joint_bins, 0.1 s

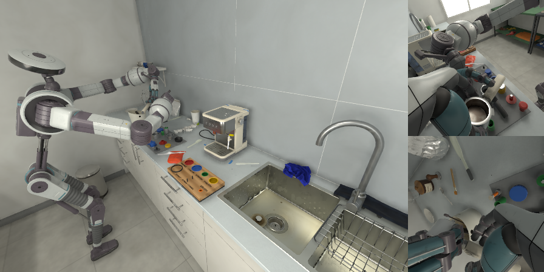R joints 88 39 -62 90 -55 73 -86, 693 20 247, -49 87 10, 22 23 -95, 44, tips 21 26 153, 34 90 155, 9 90 154. L joints 110 27 -72 70 116 -97 -45, 752 67 276, -26 14 -96, 15 98 11, 52, tips 21 -22 153, 34 -96 154, 9 -94 154. Torso joints 484. Base. Camera 117 -1470 696, 54 71 -45, 77 -63 -5

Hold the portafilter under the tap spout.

128 129 128 129 128 128 128 95 128 128 128 128 128 128 128 128 128 128 128 128 128 128 128 128 81 128 128 128 128 128 128 128 128 128 128 128 128 128
